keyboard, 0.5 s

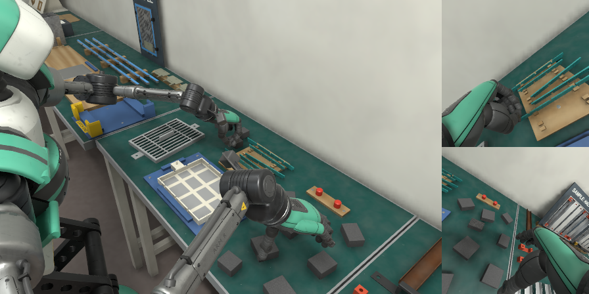R 120 527 426, 0 100 0, 91 0 41, 96, tips 15 -12 123, 21 106 124, 4 106 125, -13 107 122, -28 104 102. L 19 616 887, 6 100 3, -79 7 -61, 0, tips 16 -44 120, 22 -54 123, 6 -55 122, -10 -40 64, -22 -39 58. Base. Camera 670, -1 58 82, 100 2 0

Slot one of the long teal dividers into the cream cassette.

L> a2 f9 w1 z15 thumb -1 12 5 index 1 -7 3 middle 0 -6 3 ring -1 0 2 little 0 0 1
